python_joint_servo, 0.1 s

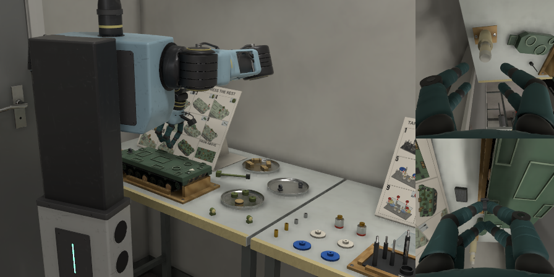R joints 87 18 -107 97 -95 55 90, 430 53 895, 5 30 -95, -98 18 1, 0, tips 18 -7 131, 19 8 131, -19 6 130, -19 -6 130. L joints 79 44 -84 62 -98 99 -95, 531 366 937, -23 10 -97, -39 -92 0, 48, tips 19 32 131, 19 -32 131, -19 -32 131, -19 31 131. Torso joints 735. Base. Camera -1081 -774 1449, 87 39 -30, 41 -91 0
right.servo_j([1.523, 0.308, -1.874, 1.685, -1.653, 0.955, 1.576])
right.gripper.move(0.000)
right.move_thumb(0.018, -0.007, 0.131)
right.move_index(0.019, 0.008, 0.131)
right.move_middle(-0.019, 0.006, 0.130)
right.move_ring(-0.019, -0.006, 0.130)
left.servo_j([1.377, 0.770, -1.469, 1.078, -1.707, 1.730, -1.665])
left.gripper.move(0.048)
left.move_thumb(0.019, 0.032, 0.131)
left.move_index(0.019, -0.032, 0.131)
left.move_middle(-0.019, -0.032, 0.131)
left.move_ring(-0.019, 0.031, 0.131)
torso.move(0.735)
base.move(0.000, 0.000, 0.000)

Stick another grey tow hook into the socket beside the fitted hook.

right.servo_j([1.499, 0.072, -1.849, 1.529, -1.696, 0.976, 1.765])
right.move_thumb(0.018, 0.003, 0.126)
right.move_index(0.019, -0.009, 0.123)
right.move_middle(-0.019, -0.007, 0.124)
right.move_ring(-0.019, 0.007, 0.124)
left.move_index(0.019, -0.032, 0.132)
